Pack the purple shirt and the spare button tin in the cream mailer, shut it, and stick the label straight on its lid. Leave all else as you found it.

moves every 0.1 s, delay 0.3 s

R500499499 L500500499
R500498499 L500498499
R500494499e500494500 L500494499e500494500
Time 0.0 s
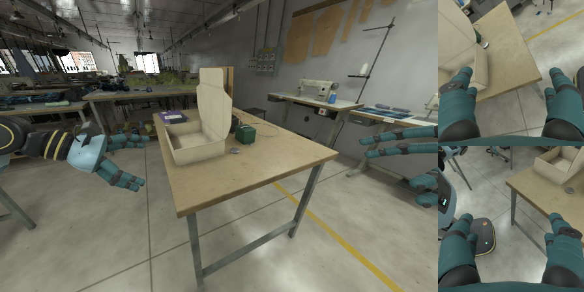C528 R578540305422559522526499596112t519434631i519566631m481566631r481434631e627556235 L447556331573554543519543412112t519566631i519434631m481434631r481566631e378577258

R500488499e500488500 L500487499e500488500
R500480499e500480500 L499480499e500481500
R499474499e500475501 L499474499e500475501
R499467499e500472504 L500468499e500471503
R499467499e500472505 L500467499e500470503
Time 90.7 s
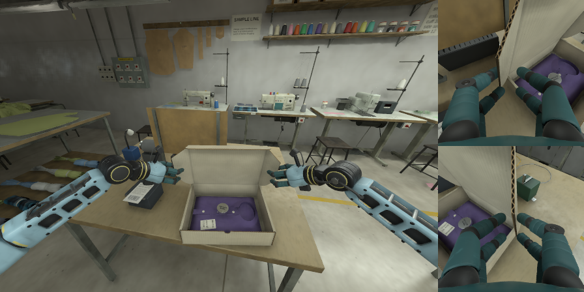C528 R554595364452556567581500558012t519487631i519515632m481517631r481486631e616582261 L457595368554556563576500435016t519514631i519481632m481484632r481514631e386582271

R500499499r500506500 Lt500495500m500505500r500495500
Rt500503499i500495499m500494499r500504499 Lm500505500r500495500
R499499498t500508496i500486495m500485495r500512494 Lt500499500m500502500r500498500
R496501495501502501500t500513493i500478490m500477490r500519489 L504501495501498499500t500497498i500508498m500506497r500494497
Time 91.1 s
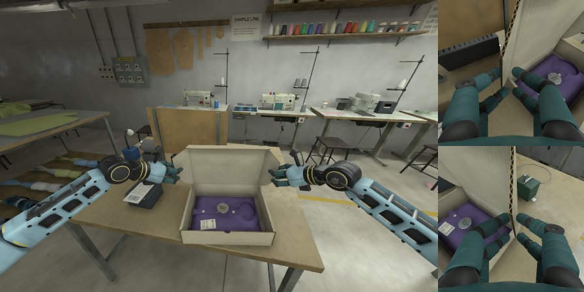C528 R554595364452556568581500558005t519494631i519516631m481517631r481492631e616582261 L457595368554556563576500435010t519507631i519481631m481491631r481509631e386582271

R492503492502504502500t500515491i500475487m500477488r500521487 L508503491503496498500t500491495i500517494m500514492r500485492
R488504489504506503500i500477488m500481490r500515491 L511505488504494498500t500486492i500525489m500522487r500478486
R485505488505506503500t499510495i500485493m500487494r500509495 L513505487504494497500i500523489m500522486r500477486
R484505489505506503500t499510495i500483493m500485493r500511494 L515505487504494497500t500489493m500523486r500477486
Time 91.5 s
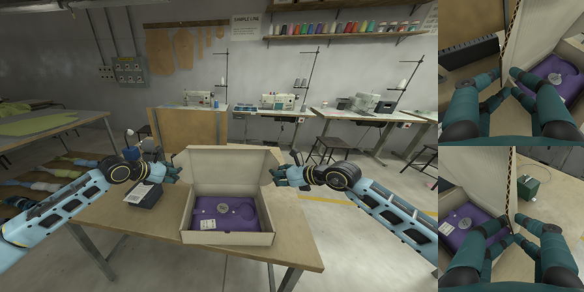C528 R553595363452556568582500557000t519497630i519511630m481509629r481501628e616582260 L457595367553555564577500436004t519503630i519483631m481494631r481506631e386582270

R483506490505506503500t499512493i500481490m500483491r500514491 L516505488504494497500t500489494
R483506490504505503500t500513492i500478488m500480489r500517489 L517505489504494497500m500522487
R483506490503504502500t500514492i500476488m500479489r500518489 L516505490504495497500
R487504492502503501500r500519488 L512503492
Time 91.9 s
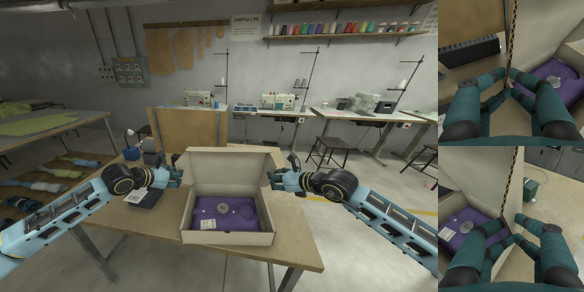C528 R550596361456551573586500552000t519497630i519512630m481510630r481499628e617584258 L461597364551552569581500441000t519500628i519486630m481495630r481505630e385584268

Rm500480489 L508501495
L504500497501500500500
hold
L502499499
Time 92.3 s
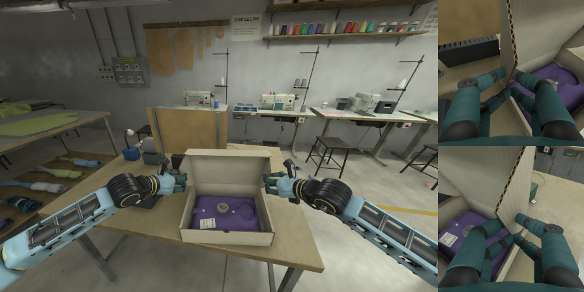C528 R545598358459547578589501546000t520498630i519513630m481509630r481498629e616587257 L465599361547547574585499447000t519500629i519486630m481495630r481505630e386587267

R497501499
R497502497t499519488i500468481m500473482r500527481 L503500498t499483489i500530483m500529480r500469479
R496504495t499520486i500466479m500471480r500528478 L506502495t499482488i500532481m500531478r500468477
R495506492500499499500m500471480r500529478 L508504493t499482487i500532480m500531477r500467476
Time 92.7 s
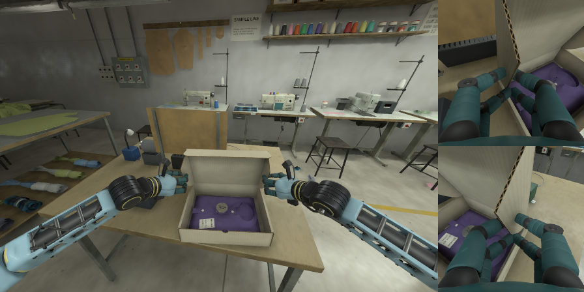C528 R545598358460547579589501545000t520498630i519513630m481509630r481498629e616587257 L466599361547547575585500447000t519501629i519486630m481495630r481505630e386587267

R494508491 L509506491500502500500
R494510490 L509507490
R494511489 L508508489t499480487i500530482
R495510490 L507508490
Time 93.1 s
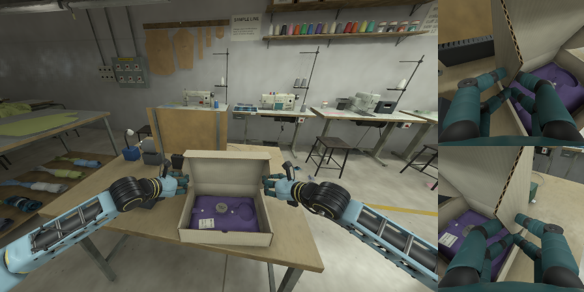C528 R545599357460546579589500545000t520498630i519512630m481508629r481498629e616588256 L467600360547547575585500447000t519501629i519487629m481495630r481505630e386588267

hold
R496505496499498500500
hold
hold
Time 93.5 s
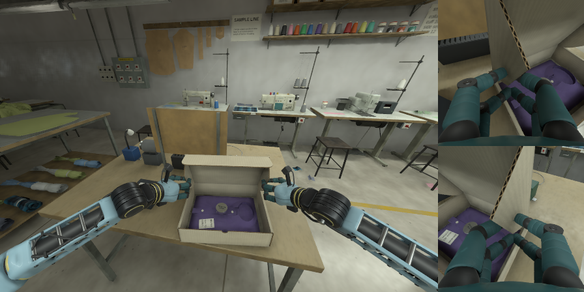C528 R544601354461546580590500544000t520497630i519512629m481508629r481499628e617588255 L468602357547547575585500447000t519502630i519487629m481495630r481505630e386589266

hold
R496508494 L503506494
R496514489 L503512489t499479485i500530483
R496519485 L502517486e495498492
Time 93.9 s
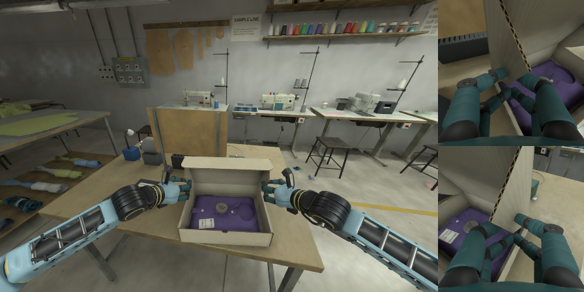C528 R544602354461546580590500544000t520497630i519512629m481508629r481499628e617588254 L469602357547547575585500447000t519502630i519487629m481495630r481505630e386590265

R496522485498498499500 L502520485
R496523485497498499500 L502521486498503501500
R497523486496498499500t499522486i501467481 L502522486
R497523488496497499500 L502522488497503502500
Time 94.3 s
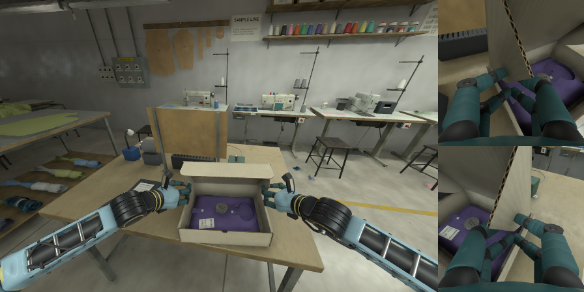C528 R544605351461545580590500544000t520497630i519512629m481508629r481499628e618589252 L469606354547546575585500447000t519502630i519487629m481495630r481505630e385590264

R498523490i501468481 L501521490497503502500
R500520492497496499500t499522485i501468481 L499518492497504502500
R502517494497496499500i501468481 L496515494
R504513496i501468481 L493511496498504501500
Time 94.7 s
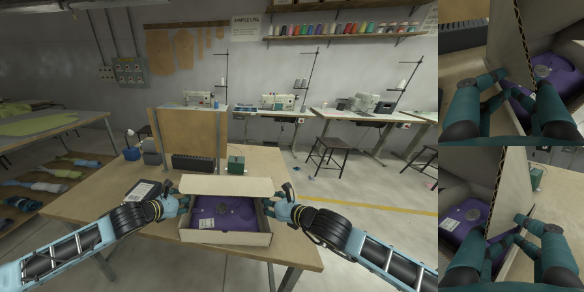C528 R544612346461547579590500544000t519497630i519512629m481508629r481499628e619590248 L468613350547548574584500446000t519502630i519487629m481495630r481505630e384590260

R505510497497497499500i501468481 L492508497
R504507498i501468481 L493505498t499478485i501529485
Ri501468481
R501503499498498500500i501469482
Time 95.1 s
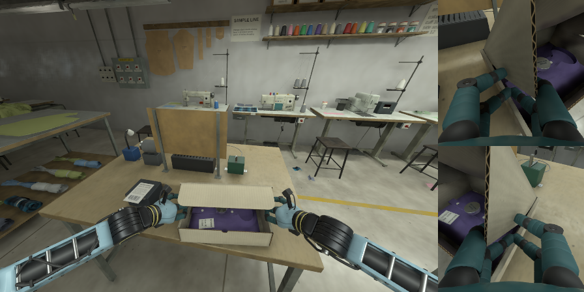C528 R545616345460548578589499546000t519497630i519511629m481508629r481499628e619589247 L467616348548549573583500444000t519502629i519487628m481495630r481505630e383589259

Ri501469482 L498501499499501500500
Ri501469482
Ri501469482
R501502499498497500500t500512494i501483493m500484492r500515491
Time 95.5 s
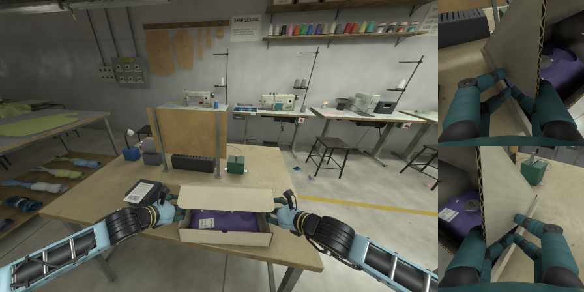C528 R545616344459549577588499547000t519497630i519511629m481508629r481499628e620588246 L466617348549549572582501443000t519502630i519488629m481495630r481505630e381588258

R501501499498494500500t500501500i500500499m500501500r500501500
R502499498498492500500t500498500i500502500m500502500r500498500
R503498498498491500500t500496500i500504500m500503500r500496500
R503497498499492500500t500486500i500510501m500509500r500487501
Rt499479500i500519502m500512501r500482502
